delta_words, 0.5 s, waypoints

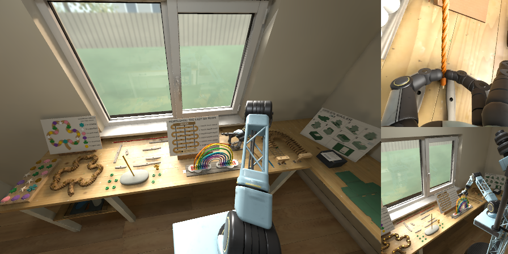R 367 881 786, -53 84 -9, -34 -12 93, 4, tips 0 -17 159, 30 123 159, 0 10 161, -30 122 159. Base. Camera 906, 0 65 76, 100 0 0

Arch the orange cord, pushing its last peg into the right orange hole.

R left 22 up 67 near 27 tipnear 4 cw 3 tipleft 10 close 4t500515491i500485511m500479486r500485511 B500500500
